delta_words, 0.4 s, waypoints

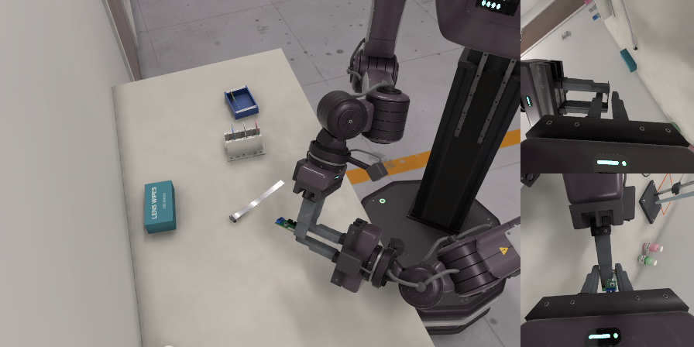R 31 711 453, -30 82 -49, -43 -58 -70, 29. L 31 719 448, -86 1 52, -29 82 -50, 16. Camera 850, -5 77 63, 100 7 0

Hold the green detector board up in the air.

R right 0 close 29 L right 0 close 16
